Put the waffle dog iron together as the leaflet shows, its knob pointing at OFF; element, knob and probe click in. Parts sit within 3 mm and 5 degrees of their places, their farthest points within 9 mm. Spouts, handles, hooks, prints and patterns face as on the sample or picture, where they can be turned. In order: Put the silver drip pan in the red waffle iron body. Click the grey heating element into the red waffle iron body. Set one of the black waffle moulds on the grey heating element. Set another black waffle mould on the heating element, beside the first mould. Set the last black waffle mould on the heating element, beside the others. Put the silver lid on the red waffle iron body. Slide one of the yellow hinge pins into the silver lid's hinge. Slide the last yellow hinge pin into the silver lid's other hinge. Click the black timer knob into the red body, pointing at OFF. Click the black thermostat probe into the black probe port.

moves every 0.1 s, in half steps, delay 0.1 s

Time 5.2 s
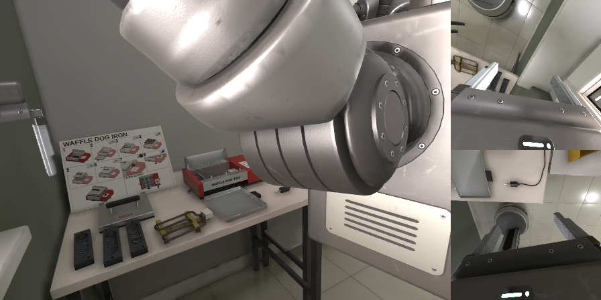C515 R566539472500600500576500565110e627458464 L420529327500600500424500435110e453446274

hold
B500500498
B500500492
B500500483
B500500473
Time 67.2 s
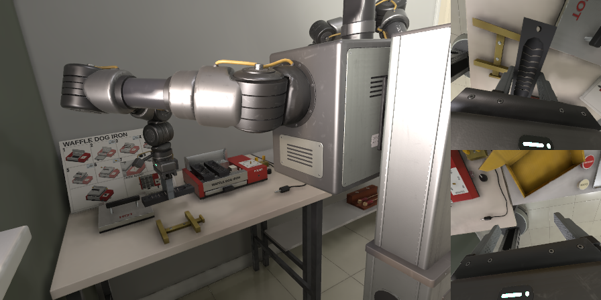C515 R594539525500600500587500549110e652458506 L443592449500600499456501590046e421500395

L571476585502574501500
L573476586500572500500
L571478587500570500500
L570478589500568500500
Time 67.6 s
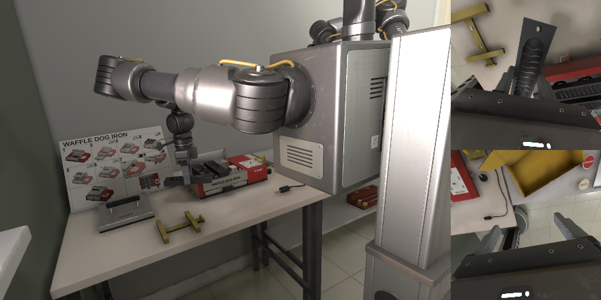C515 R594539525500600500587500549110e652458506 L456588465500600500501500600046e430495415

L567480590502564501500e568478582
L567480590502560499500e575480580
L566480590500558500500e580482575
L566482590500558500500e589486574
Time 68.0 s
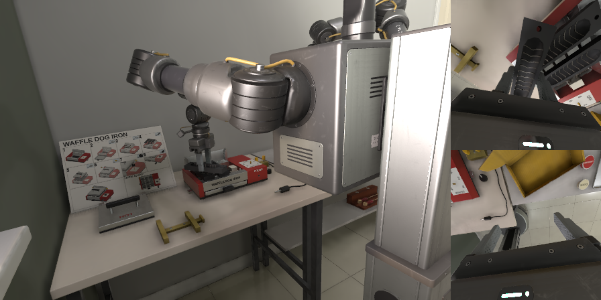C515 R594539525500600500587500549110e652458506 L472584486500600500552500585046e445491433

L565482592502558501500e594488569
L564484589502556501500e600492564
L558494581502548501500
L549510566502538501500
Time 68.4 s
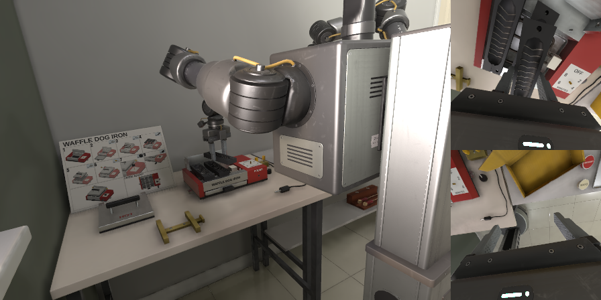C515 R594539525500600500587500549110e652458506 L486581505500600499582500557046e465489448

L536528550502524501500
L525540534500512500500
L515536519500506500500
L509524511
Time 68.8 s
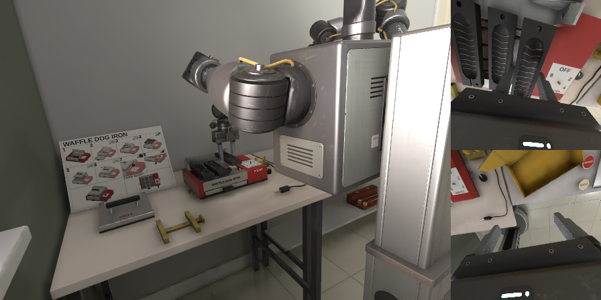C515 R594539525500600500587500549110e652458506 L493587515500600499590500544046e480495457

hold
L502502501
hold
hold
hold
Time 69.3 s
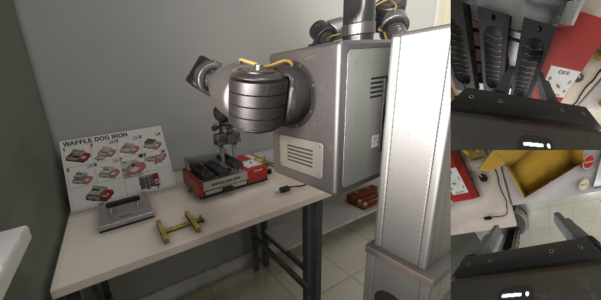C515 R594539525500600500587500549110e652458506 L494590516500600500590500543046e482498458

hold
L499498498
hold
hold
hold
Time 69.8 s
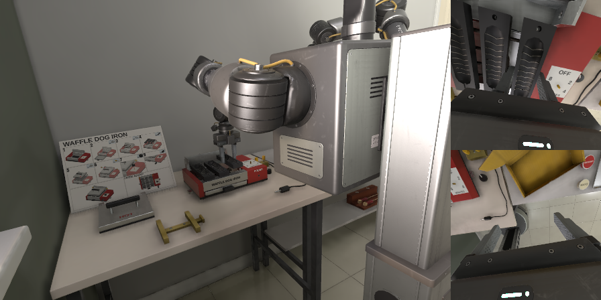C515 R594539525500600500587500549110e652458506 L494590516500600500590500543046e482498458

L501500498
L501504498
L498506499501498498500
L498508499
L500510500
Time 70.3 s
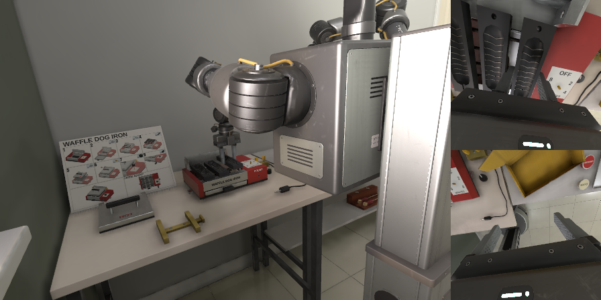C515 R594539525500600500587500549110e652458506 L494591516501600500590499544046e482498458

L501510498
L501510498
L500508500
L500508500
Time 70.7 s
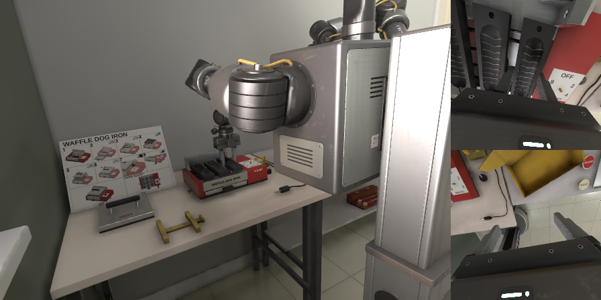C515 R594539525500600500587500549110e652458506 L494594516501600500590499544046e481500458

L501504498
L501502498
hold
hold
L500500500500500500510
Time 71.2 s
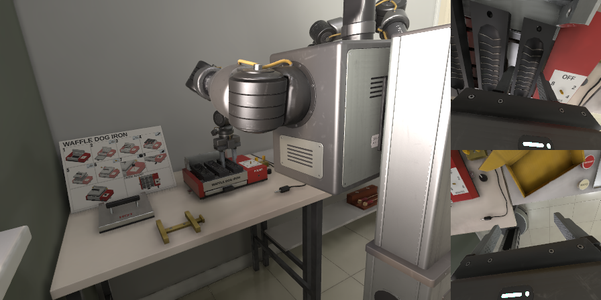C515 R594539525500600500587500549110e652458506 L494595516501600500590499544046e482501458

hold
hold
hold
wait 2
L501492498
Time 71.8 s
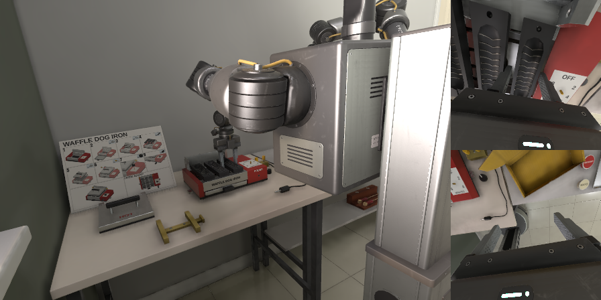C515 R594539525500600500587500549110e652458506 L494595516501600500590499544056e482501458

L501484498500500500488
L499472498
L493464496
L477462487500494500500
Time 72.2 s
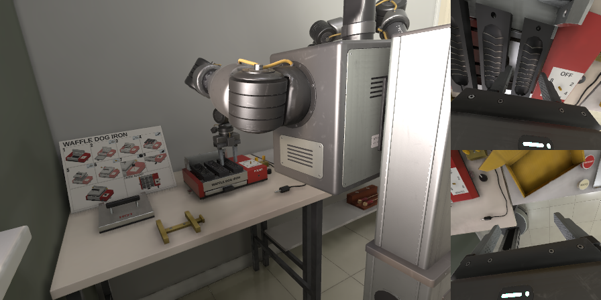C515 R594539525500600500587500549110e652458506 L494592515501600500590499544056e481499458

L459468476500486500500
L433480460500474500500
L413494448500462500500
L402502442498456499500
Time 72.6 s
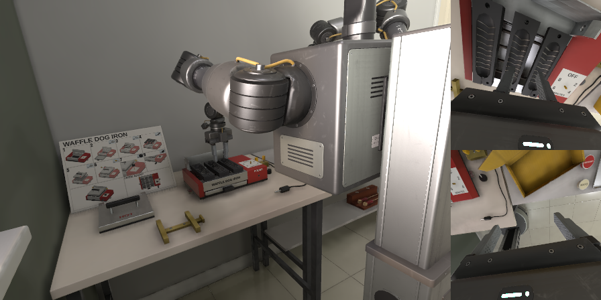C515 R594539525499600500587501549110e652458506 L483585509500600500583500556044e472494453

L403504441498454499500
L403504441500454500500e419498441
L405502441500456500500e426496439
L403502441500454500500
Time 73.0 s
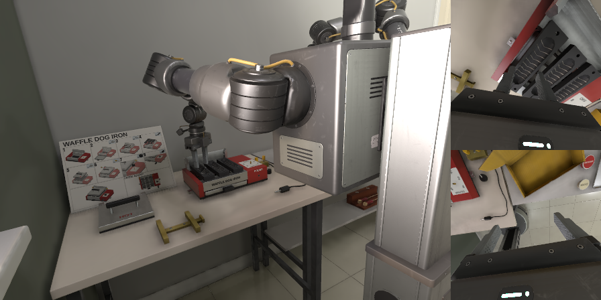C515 R594539525500600500587500549110e652458506 L462586497500600501560499580044e453494442

L401502440500454500500
L403502441498454499500
L403502441498454499500
L402502442500454500500
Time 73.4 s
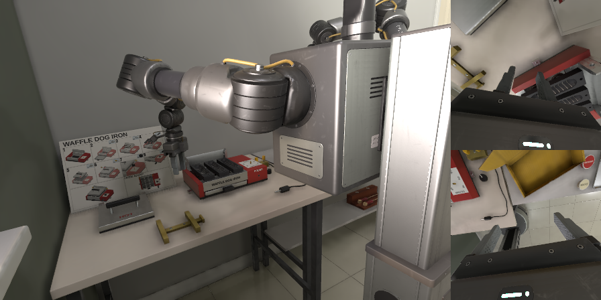C515 R594539525500600500587500549110e652458506 L442586485501600500530500595044e440495429

L402502442499456502500
L401502440499456502500e466502446
L403504441500454500500
L404502443500454500500
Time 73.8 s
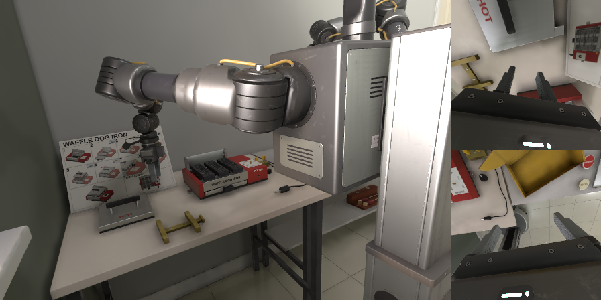C515 R594539525500600500587500549110e652458506 L421587472500600500497500600044e431497417

L406502444500456500500
L406504444499456502500
L413508448499460502500
L442512464500472500500
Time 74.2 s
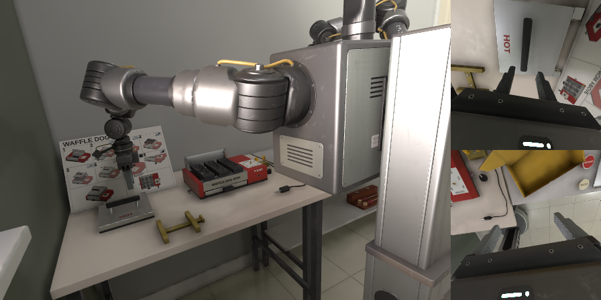C515 R594539525500600500587500549110e652458506 L401588461500600500465500594044e425499408

L470518481500486500500
L491516495
L498512499
hold
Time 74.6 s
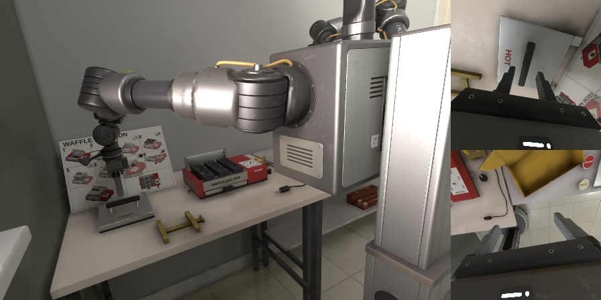C515 R594539525500600500587500549110e652458506 L395591457500600500457500590044e424502406

hold
hold
L500506500
L500514500
L502526501
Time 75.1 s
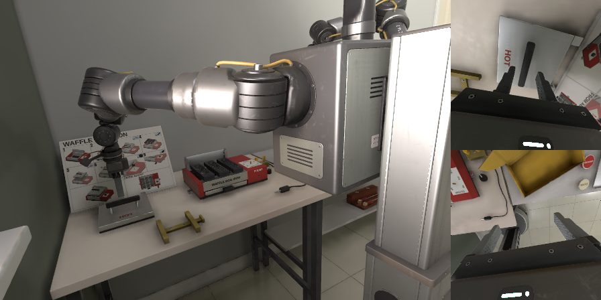C515 R594539525500600500587500549110e652458506 L395592457500600500457500590044e424503406

L502536501
L500540500
L501540498
L500530500
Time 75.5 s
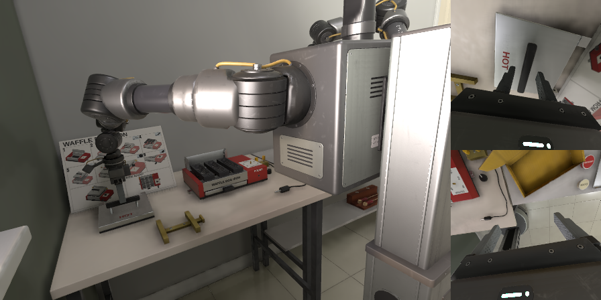C515 R594539525500600500587500549110e652458506 L395599457500600500457500590044e424507407

L500518500
L500508500500498500500
hold
hold
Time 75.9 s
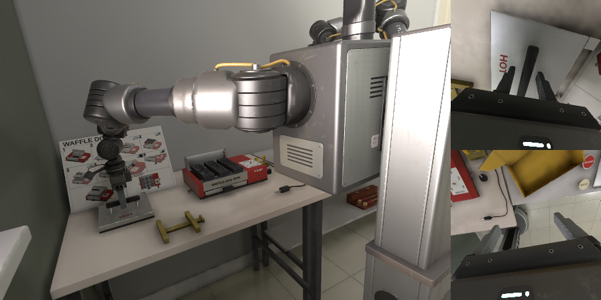C515 R594539525500600500587500549110e652458506 L395603457500600500456500590044e425510408

L500498500500500500460
L500498500500500500460
L502500501500500500460
L502500501
L500500500500502500472
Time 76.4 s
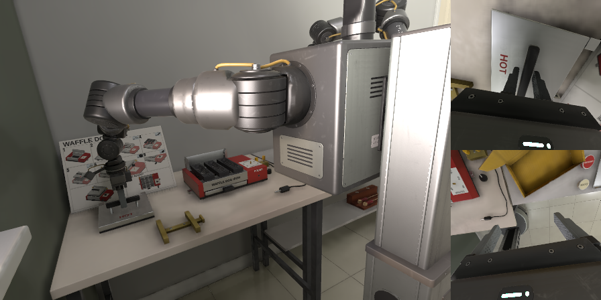C515 R594539525500600500587500549110e652458506 L395603457500600500456500590028e425510408

hold
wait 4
L500496500
L500490500500500500500
L504478501
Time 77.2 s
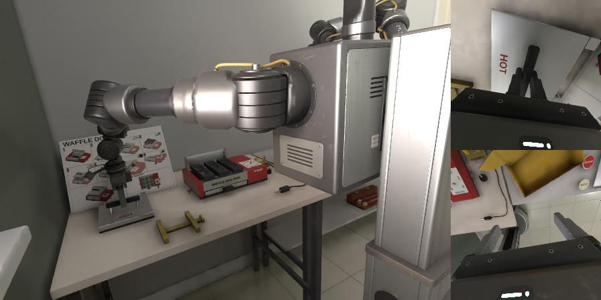C515 R594539525500600500587500549110e652458506 L395603457500600500457500590018e425510408

L509462505
L525436515e501454496
L541412524
L553400532
